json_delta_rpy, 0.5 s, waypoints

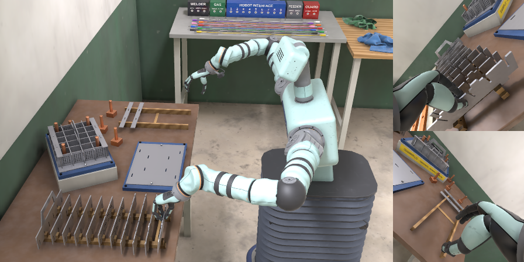R 497 -319 168, 14 0 -99, 99 0 14, 52, tips 13 7 105, 18 72 105, 3 72 105. L 545 410 75, 8 0 -100, -99 -6 -8, 0, tips 12 -32 105, 18 -42 105, 3 -44 105. Base. Camera 353 1553 1105, 6 -85 -52, -100 -8 0

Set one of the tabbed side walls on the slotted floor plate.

{"right": {"position": {"x": -0.9, "y": -0.6, "z": 0.2}, "rotation": {"roll": 0.0, "pitch": -0.2, "yaw": -0.1}, "thumb": {"thumb_x": 0.1, "thumb_y": 0.0, "thumb_z": 0.0}, "index": {"index_x": 0.0, "index_y": 0.1, "index_z": 0.0}, "middle": {"middle_x": 0.0, "middle_y": -0.2, "middle_z": 0.0}}, "left": {"position": {"x": 16.3, "y": -44.4, "z": 74.9}, "rotation": {"roll": 0.1, "pitch": -2.7, "yaw": -0.5}, "thumb": {"thumb_x": 1.8, "thumb_y": -14.7, "thumb_z": -6.0}, "index": {"index_x": -1.0, "index_y": 6.4, "index_z": -3.1}, "middle": {"middle_x": 0.6, "middle_y": 4.1, "middle_z": -2.2}}, "base": {"forward": -0.1, "left": 0.2, "turn_left": 0.0}}
